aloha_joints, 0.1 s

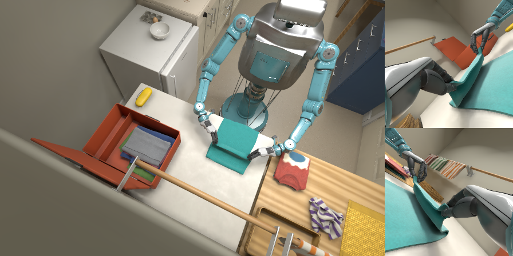R joints 44 20 -34 56 119 -34 -89, 655 -114 75, 46 52 -72, 48 54 69, 0, tips 20 45 125, 21 59 126, 5 49 125. L joints 43 19 -31 56 115 -35 -88, 654 111 75, 46 -51 -72, -49 53 -69, 0, tips 16 -40 125, 22 -51 126, 3 -48 124. Torso joints 317. Base. Camera 1129 -52 1278, -38 -17 -91, -44 90 2
[0.754, 0.329, -0.540, 0.983, 2.006, -0.603, -1.528, 0.00, 0.016, -0.040, 0.125, 0.022, -0.051, 0.126, 0.003, -0.048, 0.124, 0.775, 0.355, -0.594, 0.973, 2.082, -0.593, -1.557, 0.00, 0.020, 0.045, 0.125, 0.021, 0.059, 0.126, 0.005, 0.049, 0.125, 0.317, 0.000, 0.000, 0.000]

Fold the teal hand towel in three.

[0.701, 0.351, -0.543, 1.049, 1.991, -0.575, -1.512, 0.00, 0.019, -0.071, 0.109, 0.019, -0.030, 0.116, 0.005, -0.040, 0.119, 0.718, 0.374, -0.589, 1.036, 2.071, -0.568, -1.556, 0.00, 0.019, 0.078, 0.109, 0.020, 0.037, 0.116, 0.005, 0.041, 0.120, 0.317, 0.000, 0.000, 0.000]
